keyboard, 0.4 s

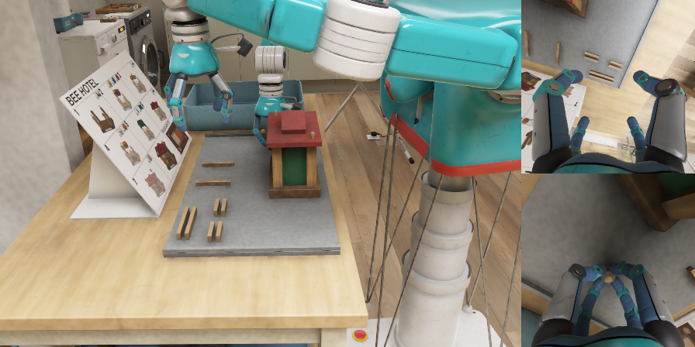R 9 485 1150, -1 100 -9, -100 -1 2, 14, tips 0 -13 123, 13 0 123, 0 15 123, -14 0 123. L -117 271 778, 1 100 0, 88 0 -47, 92, tips 0 52 123, 53 0 123, 0 -52 123, -53 0 123. Base. Camera 515, -2 45 89, 100 4 0

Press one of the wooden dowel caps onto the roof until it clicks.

R> r19 x14 thumb 0 7 -7 index -8 0 -11 middle 0 -8 -11 ring 8 0 -11
